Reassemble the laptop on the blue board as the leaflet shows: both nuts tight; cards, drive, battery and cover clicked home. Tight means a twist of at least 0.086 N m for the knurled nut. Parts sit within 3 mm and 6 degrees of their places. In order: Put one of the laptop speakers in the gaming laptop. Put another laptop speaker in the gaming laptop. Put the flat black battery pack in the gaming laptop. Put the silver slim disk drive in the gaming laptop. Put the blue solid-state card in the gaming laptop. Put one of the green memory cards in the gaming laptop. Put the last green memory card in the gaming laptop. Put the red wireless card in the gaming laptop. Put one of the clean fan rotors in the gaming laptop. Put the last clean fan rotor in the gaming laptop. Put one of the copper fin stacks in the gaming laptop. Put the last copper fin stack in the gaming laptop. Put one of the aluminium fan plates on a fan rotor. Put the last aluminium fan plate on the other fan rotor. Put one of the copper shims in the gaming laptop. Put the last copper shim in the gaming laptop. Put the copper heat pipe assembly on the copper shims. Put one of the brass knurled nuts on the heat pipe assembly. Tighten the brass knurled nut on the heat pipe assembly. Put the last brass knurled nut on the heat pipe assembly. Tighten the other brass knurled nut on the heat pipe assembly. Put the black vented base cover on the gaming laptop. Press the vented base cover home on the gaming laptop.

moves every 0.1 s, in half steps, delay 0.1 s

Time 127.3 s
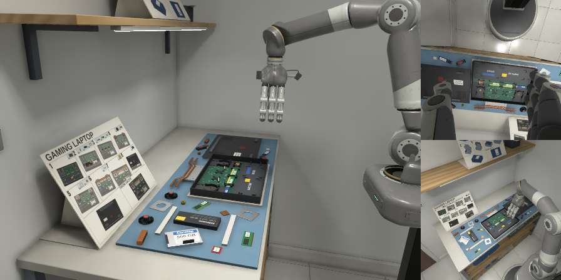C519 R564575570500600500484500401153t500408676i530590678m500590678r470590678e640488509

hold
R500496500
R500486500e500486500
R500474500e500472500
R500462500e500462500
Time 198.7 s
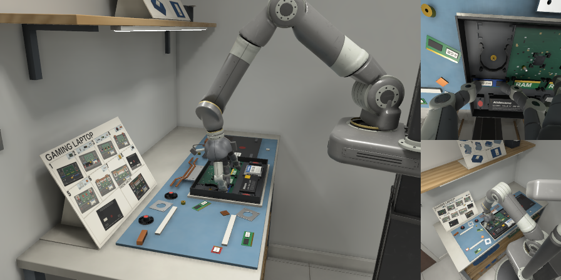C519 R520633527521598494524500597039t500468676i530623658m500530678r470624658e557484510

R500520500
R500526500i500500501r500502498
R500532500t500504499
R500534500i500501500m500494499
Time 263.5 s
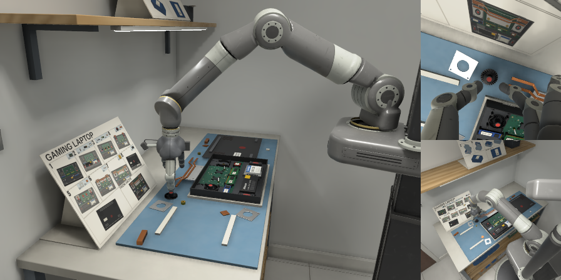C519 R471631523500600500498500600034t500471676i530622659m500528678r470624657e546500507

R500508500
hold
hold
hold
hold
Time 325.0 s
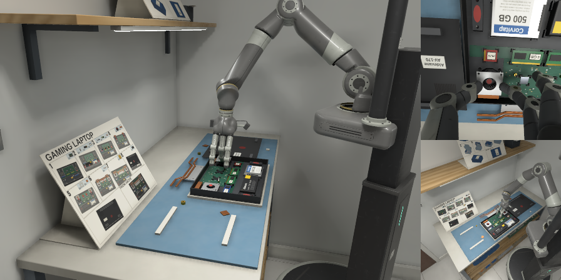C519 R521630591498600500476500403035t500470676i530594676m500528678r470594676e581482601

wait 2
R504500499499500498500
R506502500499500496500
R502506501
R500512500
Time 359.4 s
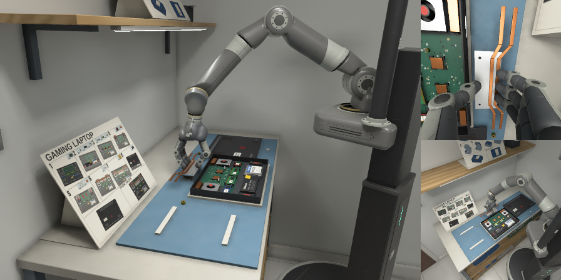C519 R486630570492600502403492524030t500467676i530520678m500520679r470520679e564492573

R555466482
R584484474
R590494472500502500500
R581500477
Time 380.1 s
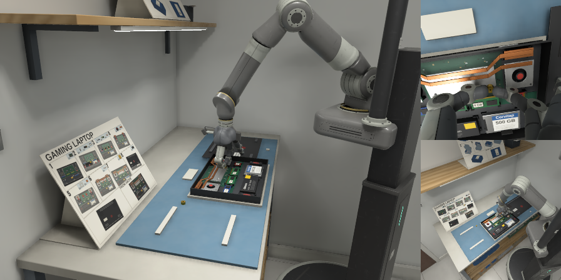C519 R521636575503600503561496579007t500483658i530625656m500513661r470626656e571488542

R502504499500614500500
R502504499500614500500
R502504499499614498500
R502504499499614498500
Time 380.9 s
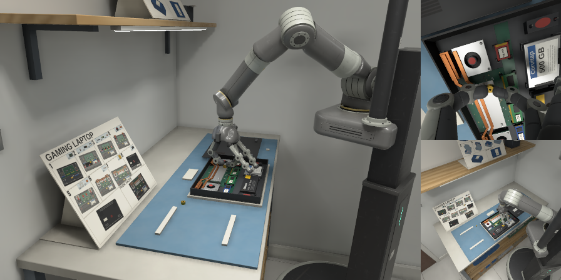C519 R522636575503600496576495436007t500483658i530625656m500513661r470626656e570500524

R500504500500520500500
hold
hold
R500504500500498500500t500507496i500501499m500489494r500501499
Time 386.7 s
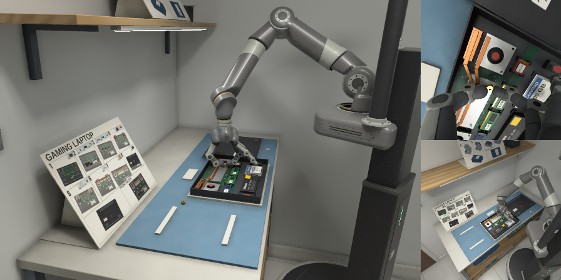C519 R522636575506600501599494513008t500482658i530619661m500513660r470619661e575494609

Rt500506497i500501499r500501499
Ri500508494m500491495r500508494
hold
hold
hold
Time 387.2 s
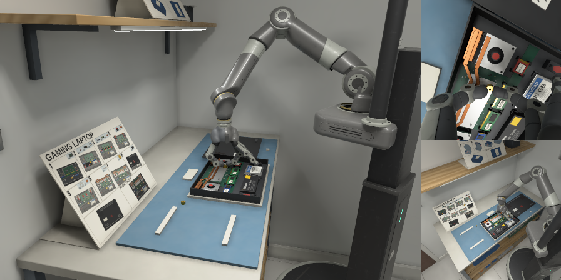C519 R522636575506600501599494513008t500482658i530625657m500513660r470626656e575494609

hold
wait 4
R500500500500532500500
R500500500500566500500
R500500500500588500500
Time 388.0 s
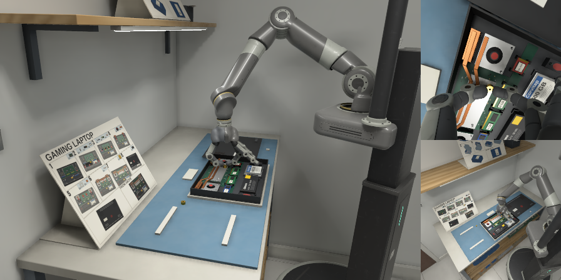C519 R522636575506600500600494496008t500482658i530626656m500513660r470626655e575493608

R499500498500600500500
R499500498500604500500
R499500498500604500500
R500500500500604500500
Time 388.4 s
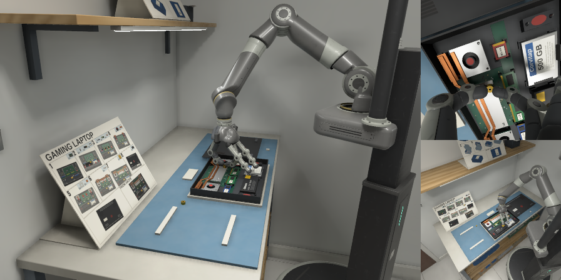C519 R522636574505600496569494428008t500482658i530626656m500513660r470626655e575490604

R500500500498606501500
R500500500498606501500
R500500500500604500500
R500500500499606498500
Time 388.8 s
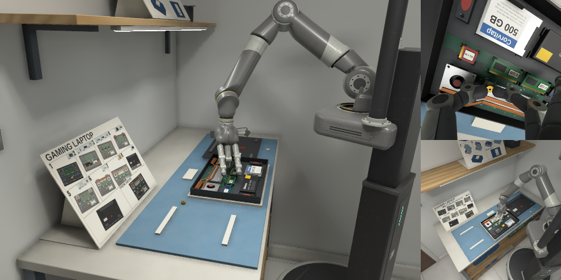C519 R522636574499600493495493400008t500482658i530626656m500513660r470626655e575485597

R500500500500608500500
R500500500500610500500
R500500500500610500500
R500500500500610500500
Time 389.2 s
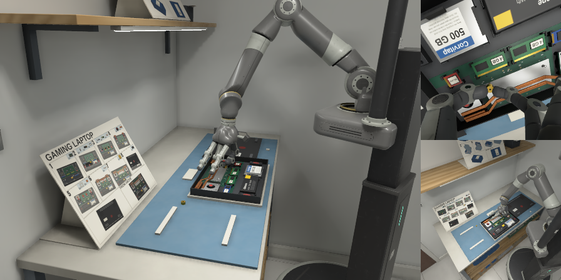C519 R521636574495600495422493438008t500482658i530626656m500513660r470626655e575481585

R500500500500610500500
R501500502500610500500
R501500502500610500500
R501500502500610500500
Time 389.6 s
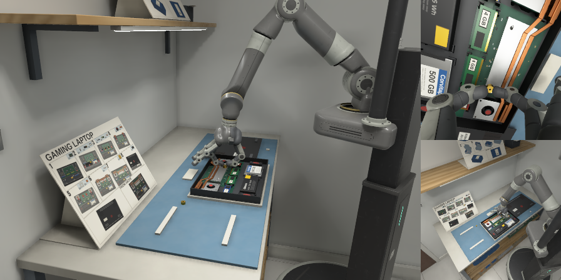C519 R521636575493600501402493519008t500482658i530626656m500513660r470626655e573480571

R501500502500610500500
R501500502500610500500
R501500502500610500500
R502500501502610499500
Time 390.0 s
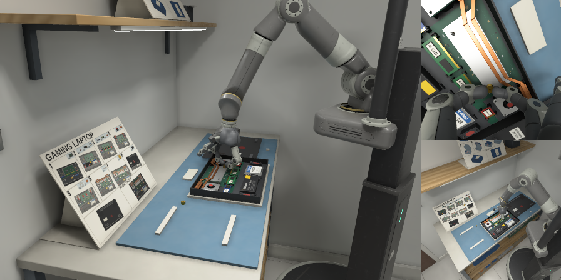C519 R521636575496600505450494586008t500482658i530626656m500513660r470626655e572482556

R502500501502610499500
R502500499500610500500
R502500499500610500500
R502500499500608500500
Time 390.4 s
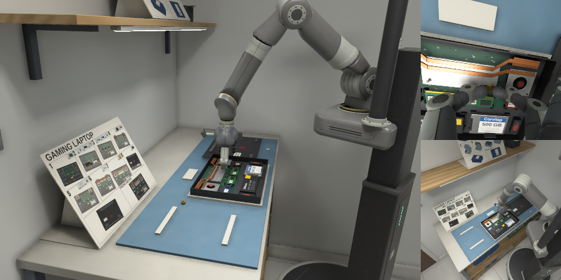C519 R522636575502600506543494590007t500482658i530626656m500513660r470626655e571487543

R502500499500608500500
R502500499500610500500
R502500499500610500500
R502500499500610500500
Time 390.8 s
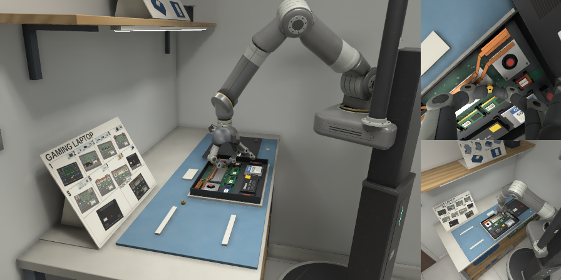C519 R522636575506600503593494537007t500482658i530626656m500513660r470626655e570493533

R502500499499610498500
R502500499499610498500
R499500498500610500500
R499500498500598500500
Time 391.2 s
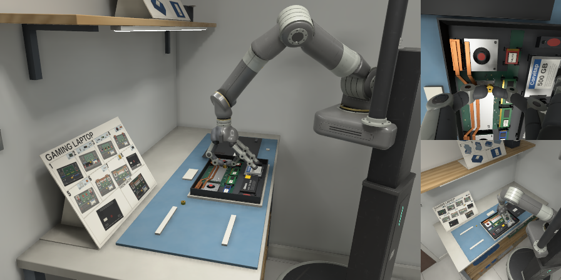C519 R522636575506600497588493454007t500482658i530626656m500513660r470626655e569500526

R500500500500578500500
R500500500500550500500
R500500500500520500500
hold
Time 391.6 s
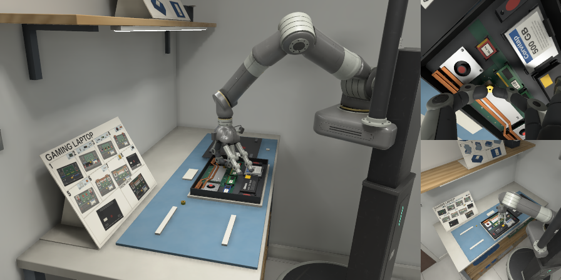C519 R522636574504600494554493416007t500482658i530626656m500513660r470626655e570503522

hold
R500500500500496500500t500504498m500494497
Rt500501499m500498499
R500500500500496500500t500499500m500501500
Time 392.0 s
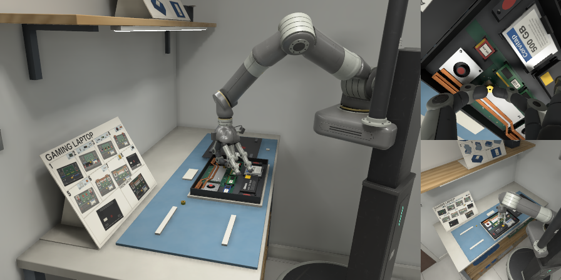C519 R522636574504600494555493417008t500482658i530626656m500513660r470626655e570503522

R500500500500490500500t500497500m500503500
R500500500500464500500t500496500m500504500
R502500501502436499500t500495500m500505500
R502500501500414500500t500498500i500499501m500504500r500499501
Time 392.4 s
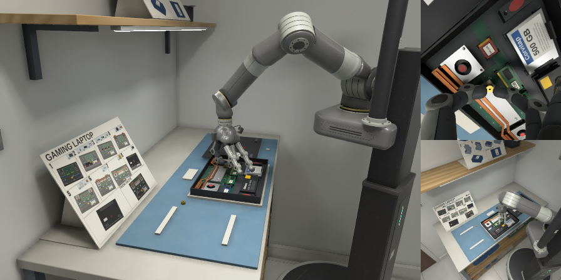C519 R522636574505600495571493430013t500479658i530626656m500515660r470626655e569501524

R500498500499398498500m500503500
R501498502499390498500t500501500
R501500502500390500500r500499501
R501500502500390500500
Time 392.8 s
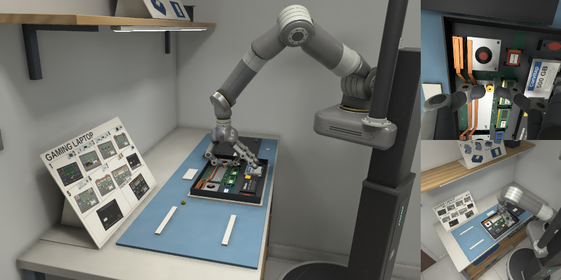C519 R522636575507600501599493511018t500478658i530625656m500519660r470626656e570495532

R501500502500390500500
R499500502500390500500
R500500500500392500500
R500498500500392500500
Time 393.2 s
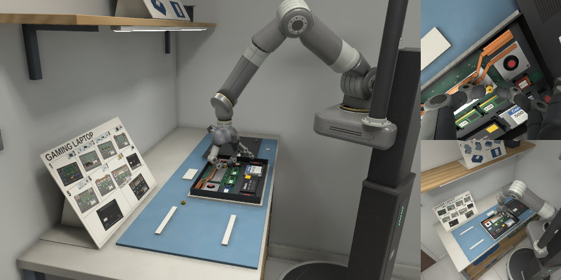C519 R522636575504600506556493582017t500479658i530625657m500519660r470625657e571488541

R498498501500392500500
R498500501499390498500
R500500500499390498500
R500498500500392500500
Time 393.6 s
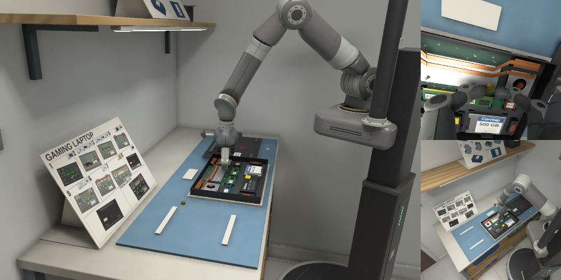C519 R521636575499600508485492599017t500479658i530625657m500519660r470625657e572483552

R500500500500392500500
R499500498498390499500
R499500498498390499500
R500500500500392500500
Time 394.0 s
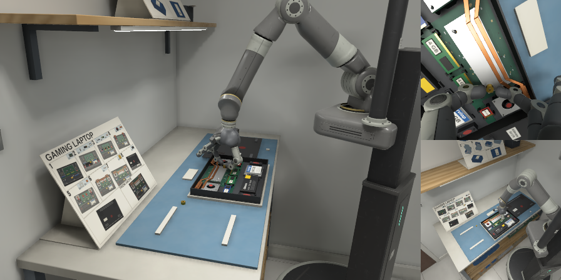C519 R521636575495600504416493553017t500479658i530625657m500519660r470625657e573481566

R502500499500392500500
R502500499499392498500
R500500500499392498500
R500500500498390499500
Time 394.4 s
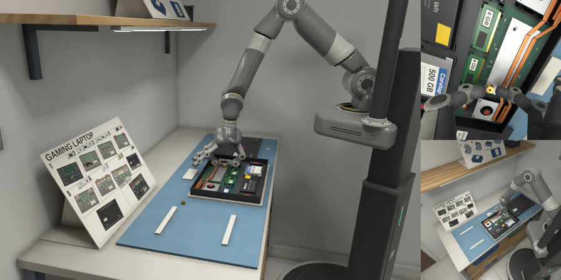C519 R521636574494600499404494472017t500479658i530625657m500519660r470625657e574481580

R502500499498390499500
R502500501499392498500
R502500499500392500500
R502500499498392501500
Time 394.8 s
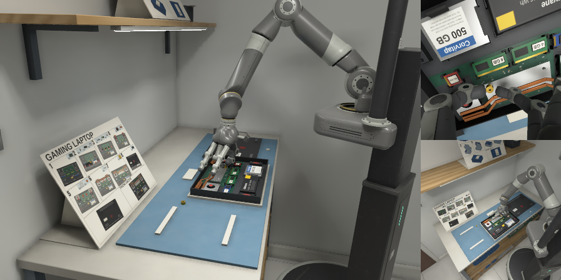C519 R521636574497600495458494410017t500479658i530625657m500519660r470625657e575484594

R502500501499396498500
R501500502499396498500
R500502500499396498500e498520528
R502502501500396500500
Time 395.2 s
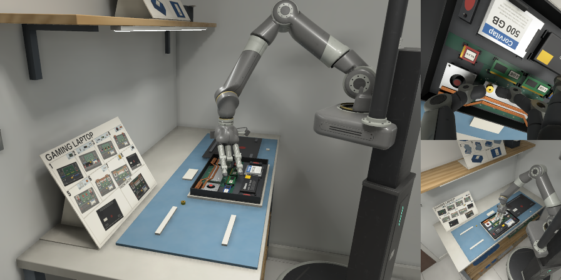C519 R522636574504600494547493412017t500479658i530625657m500519660r470625657e575489604

R501500502500396500500
R500498500500396500500
R500500500499396498500
R501500502499406498500
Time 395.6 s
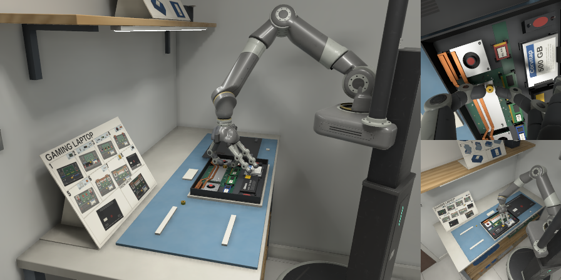C519 R522636575506600498593493463017t500479658i530625657m500519660r470625657e575493608

R501502502500422500500
R500500500500450500500
R500500500500480500500
R500500500
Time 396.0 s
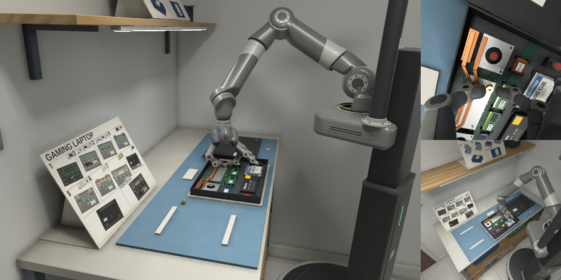C519 R522636575507600501599493513017t500479658i530625657m500519660r470625657e575495609

hold
Rt500501500m500499500
Rt500505500m500495500
R500498500501500502500
Rt500505500m500495500
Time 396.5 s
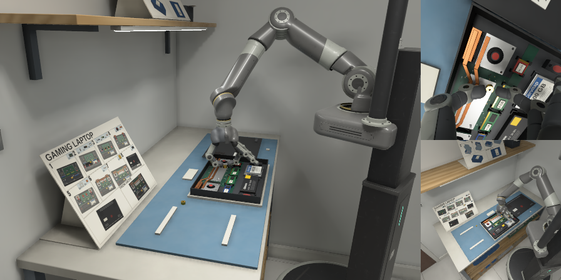C519 R522636575507600501599493512013t500480658i530625657m500517660r470625657e575494609

Rt500499500m500495500
Rm500495500
Rt500500499m500499499
Rt500512493i500496504m500483489r500497502
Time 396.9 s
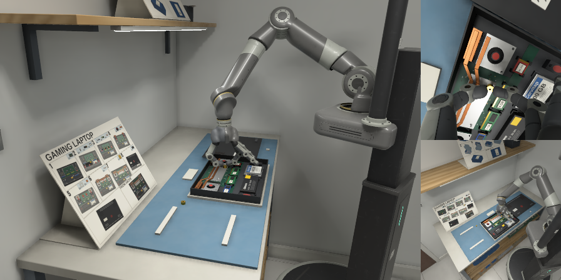C519 R522636575506600501599493512009t500480659i530625657m500512661r470625657e575494609

Rt500522486i500493506m500471477r500494505
Rt500528480i500493506m500462466r500492507
Ri500492506r500492506
Rt500528480i500492506m500460465r500492506
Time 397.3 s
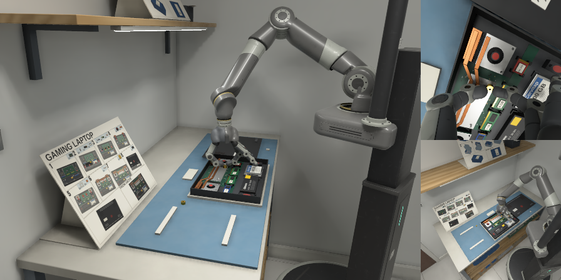C519 R522636575506600501599494512008t500482658i530619662m500513661r470619662e575494609

Ri500492506r500492506
Ri500498501m500460464r500498502
Ri500513489r500513489
hold
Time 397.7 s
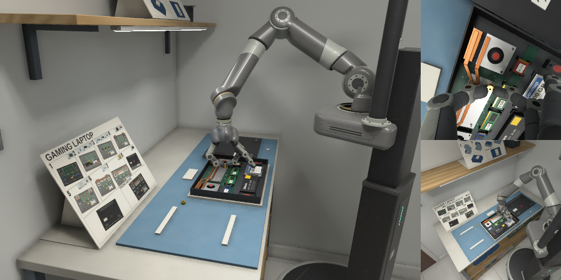C519 R522636575506600501599494512008t500482659i530612667m500513661r470613667e575494609

hold
hold
hold
hold
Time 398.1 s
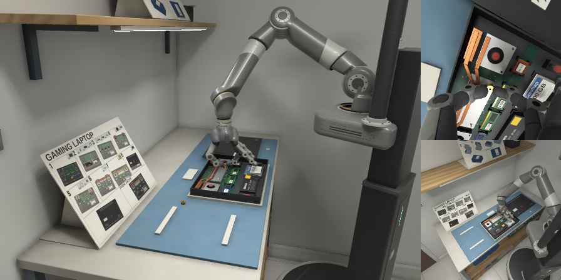C519 R522636575506600501599494512008t500482659i530626656m500513661r470621660e575494609

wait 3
R502502501499532498500
R502502499499566498500
R502502499500588500500
R502502499500600500500
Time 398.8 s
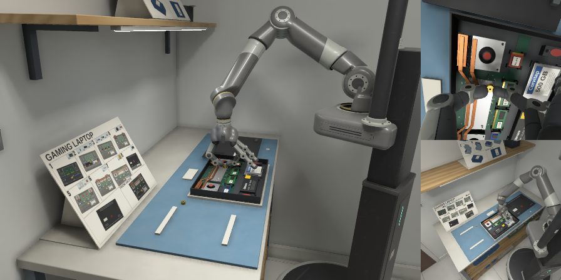C519 R522636575506600498595494471008t500482659i530626656m500513661r470621660e575493608

R502502499500606500500
R502502499499606498500
R500502500499606498500
R500502500499606498500
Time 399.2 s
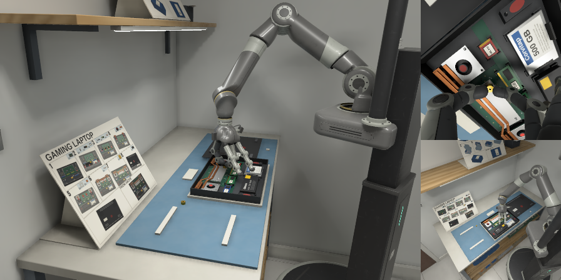C519 R522636575503600494544493411008t500483659i530626656m500513661r470621660e576489603

R500502500500606500500
R500502500500606500500
R500502500499608498500
R500502500499610498500
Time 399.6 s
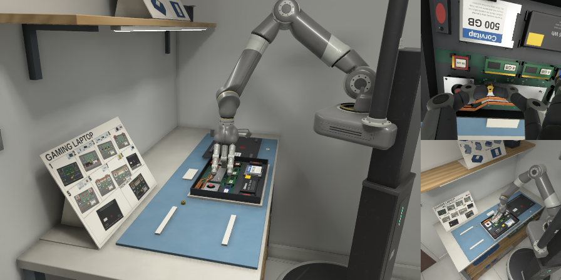C519 R521636574498600493464493407008t500483659i530626656m500513661r470621660e575485595

R500502500500610500500
R500502500500610500500
R500502500500610500500
R500502500500610500500
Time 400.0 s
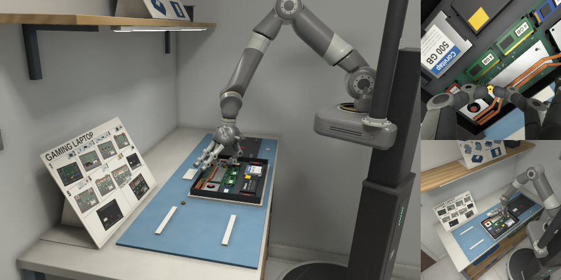C519 R521636575494600497406493466008t500483659i530626656m500514661r470621660e574481582

R501502502500610500500
R501502502500610500500
R501502502501612498500
R501502502501610498500
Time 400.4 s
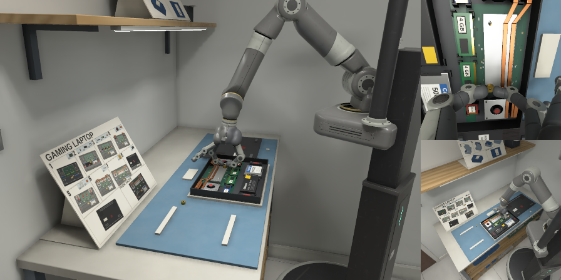C519 R521636575494600502413494549008t500483659i530626656m500513661r470621660e573480568

R502502501500610500500
R502502501501610502500
R502502501502610499500
R502502501502610499500
